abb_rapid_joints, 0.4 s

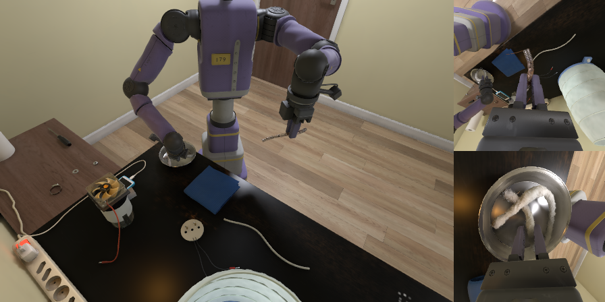R joints 25 46 -62 88 64 -85 -28, 189 -207 40, -46 1 -89, -80 44 42, 15. L joints 89 24 -68 70 79 -108 -42, 437 111 355, 0 0 -100, 100 9 0, 8. Torso joints 448. Camera 870 -138 758, -68 13 -72, 15 99 3
T_ROB_R: MoveAbsJ [24.7,46.0,-62.4,87.7,63.6,-84.8,-28.1], vmax, fine, tool0;
T_ROB_R: g_MoveTo 14.8;
T_ROB_L: MoveAbsJ [88.5,24.4,-67.8,70.3,78.8,-107.7,-41.6], vmax, fine, tool0;
T_ROB_L: g_MoveTo 8.1;
Set_torso [447.5];

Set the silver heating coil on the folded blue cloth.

T_ROB_R: MoveAbsJ [24.1,47.1,-61.2,89.1,65.0,-84.8,-25.8], vmax, fine, tool0;
T_ROB_R: g_MoveTo 22.7;
T_ROB_L: g_MoveTo 0.0;
